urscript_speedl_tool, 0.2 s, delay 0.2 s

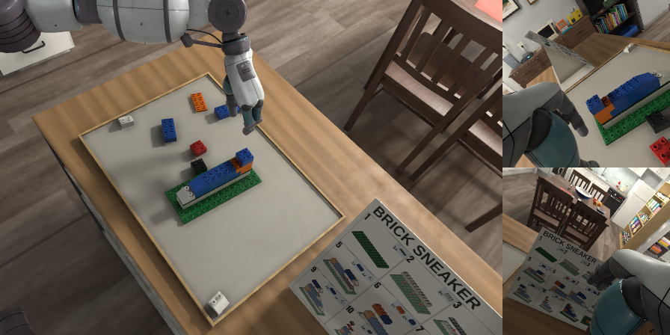R 211 484 -16, 0 100 0, 82 0 57, 119, tips 21 -14 152, 30 130 154, 6 130 155. L 63 739 574, 3 100 -4, -54 4 84, 25, tips 21 -26 153, 22 -89 155, 9 -55 92. Base. Camera 848, 10 85 51, 99 -12 0

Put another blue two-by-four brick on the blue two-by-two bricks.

speedl(in_tool([0.000, 0.000, 0.000, 0.00, 0.00, 0.00]), a=5) # right
rq_move(0) # right
set_thumb([0.000, 0.000, 0.000]) # right
set_index([0.000, 0.000, 0.000]) # right
set_middle([0.000, 0.000, 0.000]) # right
speedl(in_tool([-0.070, 0.163, 0.092, 0.00, 0.02, 0.11]), a=5) # left
rq_move(201) # left
set_thumb([0.000, 0.000, 0.000]) # left
set_index([0.000, 0.000, 0.000]) # left
set_middle([0.000, 0.000, 0.000]) # left
set_base([0.000, 0.000, 0.00])
